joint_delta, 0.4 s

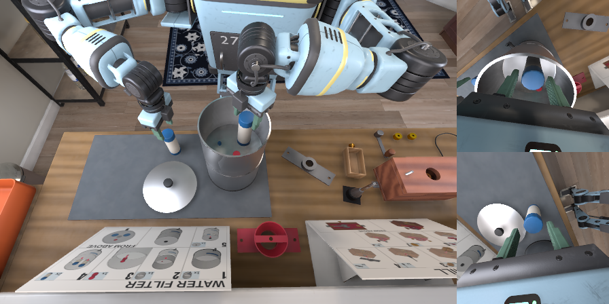R joints 119 55 -105 123 -91 81 -13, 405 -244 165, 2 -1 -100, -99 16 -2, 56. L joints 117 17 -82 104 99 -97 -130, 409 19 283, 0 -1 -100, 61 79 -1, 56. Torso joints 460. Base. Camera 754 14 750, -45 -6 -89, -13 99 0

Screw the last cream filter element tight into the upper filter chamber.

R462497485493465473502508 L547510534488555462494500 B500500500
